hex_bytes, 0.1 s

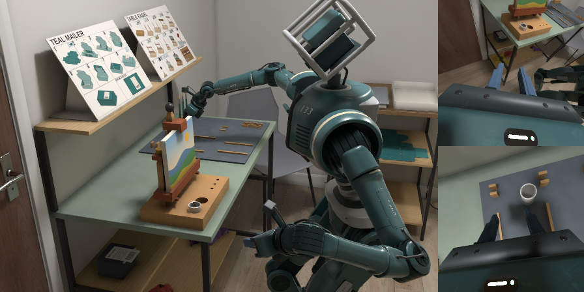R -186 725 1957, -59 79 15, 28 3 96, 54. L 70 668 967, -48 48 73, 83 1 55, 32. Base. Camera 835, -1 39 92, 100 3 0

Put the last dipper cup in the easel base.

82389E86A7DF87E80381B800800800800800800B62800800800
